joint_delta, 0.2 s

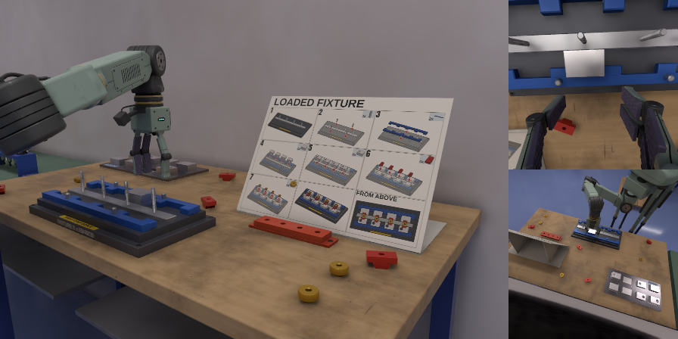R joints 49 105 -71 109 -69 102 -150, 657 62 964, 0 0 -100, -57 82 0, 77. Torso joints 597. Base. Camera 651 -878 1164, 25 94 -22, 97 -26 -2

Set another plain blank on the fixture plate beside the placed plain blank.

R407511459410480490522497 B500500500
